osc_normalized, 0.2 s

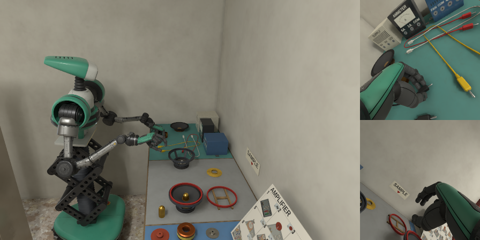R 534 -321 237, 76 -17 -63, 65 7 76, 29, tips 15 25 124, 23 68 125, 6 69 126, -10 40 66, -21 39 59. L 523 194 16, 6 -4 -100, -95 -30 -5, 12, tips 15 -31 125, 24 -59 125, 6 -58 126, -10 -42 56, -22 -41 51. Base. Camera 525 -1496 886, 8 92 -38, 100 -8 2

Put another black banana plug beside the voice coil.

[0.000, 0.000, 0.000, 0.000, 0.000, 0.000, 0.39, 0.000, 0.000, 0.000, 0.000, 0.000, 0.000, 0.000, 0.000, 0.000, 0.000, 0.000, 0.000, 0.000, 0.000, 0.000, -0.004, 0.019, 0.054, 0.000, 0.000, 0.000, 0.58, 0.000, 0.022, -0.001, 0.001, -0.030, 0.000, -0.001, -0.038, 0.001, 0.001, 0.002, 0.019, -0.002, 0.000, 0.013, 0.000, 0.000, 0.000]
